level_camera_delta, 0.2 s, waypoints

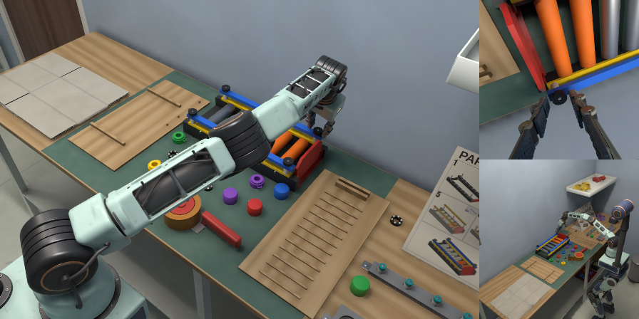R 255 798 954, 11 92 38, -77 -17 61, 40. Base. Camera 924, 2 70 71, 100 -2 0

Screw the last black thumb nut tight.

R502506500502449483500 B500500500
